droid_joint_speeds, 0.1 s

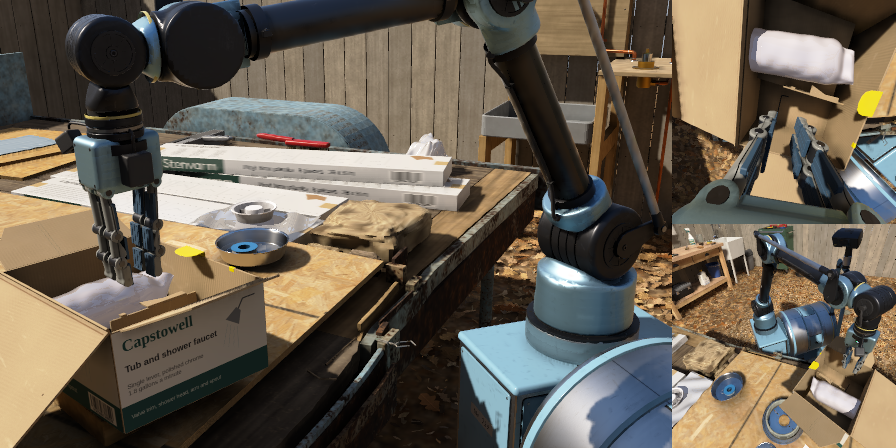R joints -103 31 97 -1 90 -107, 86 777 270, 0 0 -100, 50 -87 0, 27. Camera -749 749 594, 91 -25 -33, -28 -96 -2

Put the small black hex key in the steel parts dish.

[-0.03, 0.11, 0.37, 0.00, 0.00, 0.03, 0.77]
